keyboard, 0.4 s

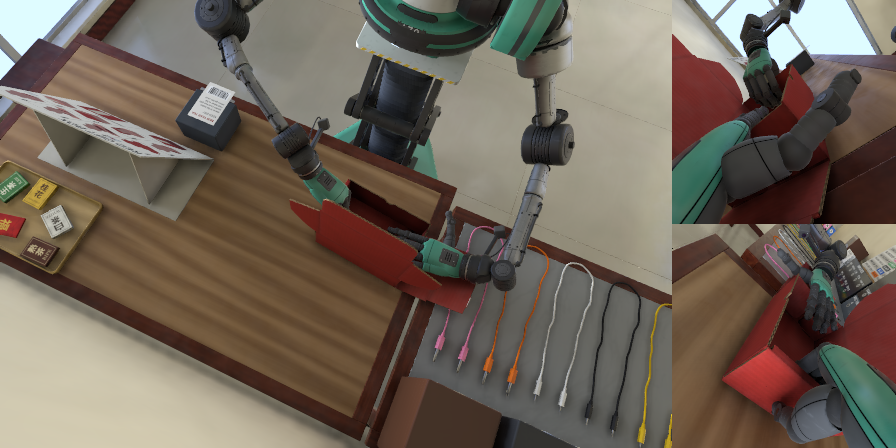R 23 936 375, 0 98 -19, 84 -10 -53, 3, tips 15 41 122, 19 59 125, 4 60 125, -13 62 121, -28 63 109. L 223 969 271, -42 89 18, 82 46 -34, 91, tips 117 -42 41, 25 -143 98, 4 -153 102, -17 -144 98, -44 -128 78. Base. Camera 975, 3 94 34, 100 -3 0

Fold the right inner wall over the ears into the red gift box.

R> d1 f9 s2 i3 j4 x3 thumb 0 1 -1 middle 0 -1 -1 ring 1 -1 0 little -1 -1 1 L> index 5 -3 -5 little 10 3 5
